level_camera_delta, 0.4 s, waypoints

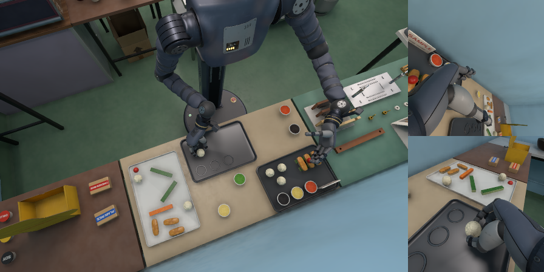R -30 988 240, 25 87 -43, -86 -1 -52, 20, tips 15 22 124, 15 70 125, 6 44 66, -10 41 59, -22 41 53. L 423 819 215, -92 -9 -39, -33 -36 87, 96, tips 15 12 123, 21 -106 124, 4 -106 125, -13 -107 122, -28 -104 102. Base. Camera 1041, -1 95 31, 100 1 0

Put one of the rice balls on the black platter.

R504510502500499500485t500505499i501495499m500500500r500500500l500500500 L499500500500500500500
